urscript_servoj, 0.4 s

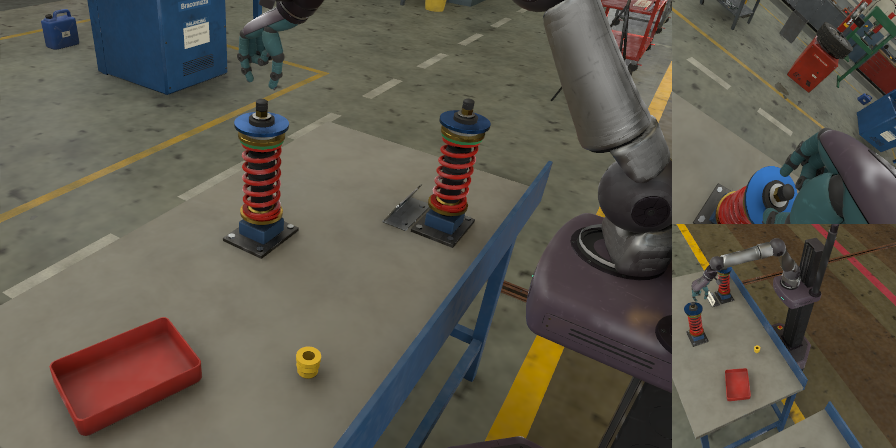R joints -21 37 -28 65 21 45 -6, 716 58 1132, -1 0 -100, 100 -1 -1, 23, tips 15 20 124, 15 73 125, 6 44 74, -10 40 66, -22 39 60. Torso joints 695. Base. Camera 65 869 1502, 42 -72 -55, -84 -54 7
servoj([-0.3609, 0.6440, -0.4952, 1.1345, 0.3585, 0.7907, -0.1100])
rq_move(194)
set_thumb([0.015, 0.020, 0.124])
set_index([0.015, 0.073, 0.125])
set_middle([0.006, 0.044, 0.074])
set_ring([-0.010, 0.040, 0.066])
set_little([-0.022, 0.039, 0.060])
set_torso([0.695])
set_base([0.000, 0.000, 0.0000])

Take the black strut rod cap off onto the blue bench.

servoj([-0.2097, 0.7151, -0.4462, 1.0025, 0.4121, 0.8421, -0.2000])
set_little([-0.021, 0.039, 0.059])
